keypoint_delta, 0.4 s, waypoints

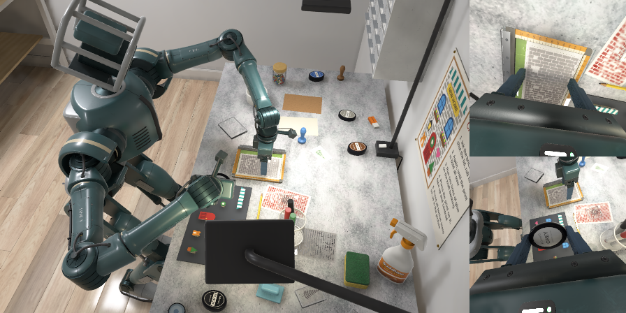R -59 875 712, 12 71 70, 98 1 -18, 69. L 91 1056 952, 0 100 0, -18 0 -98, 85. Base. Camera 1086, -1 73 68, 100 2 0

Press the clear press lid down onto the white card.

R499500500509501499495500501 L500516500499500496502500505 B500500500
